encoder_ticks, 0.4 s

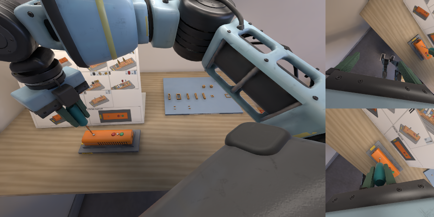R joints 142 7 -92 82 106 -92 47, 513 30 147, 0 0 -100, 48 -88 0, 25. L joints 157 54 -91 103 114 -109 53, 469 289 265, 0 0 -100, 0 -100 0, 110. Torso joints 271. Base. Head -34 48. Camera 219 -44 409, 55 -38 -74, -56 -83 0
3658,2123,996,2981,3255,1007,2581,25,3830,2658,1015,3219,3350,808,2655,110,271,0,0,2048,1657,2596

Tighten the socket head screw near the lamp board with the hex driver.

3628,2123,1033,2978,3223,977,2037,0,3829,2659,1014,3220,3349,809,2655,110,272,0,0,2048,1658,2596
